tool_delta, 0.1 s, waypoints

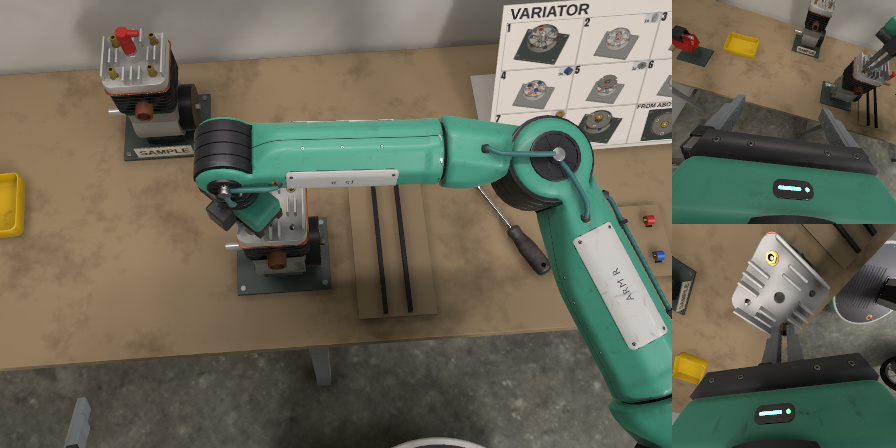R -134 865 342, -1 100 0, 77 1 -63, 9. L -354 751 54, -16 64 76, 98 1 20, 110. Base. Camera 1113, -1 93 37, 100 1 0

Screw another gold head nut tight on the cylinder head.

R500501499500500524491 L500499500 B500500500
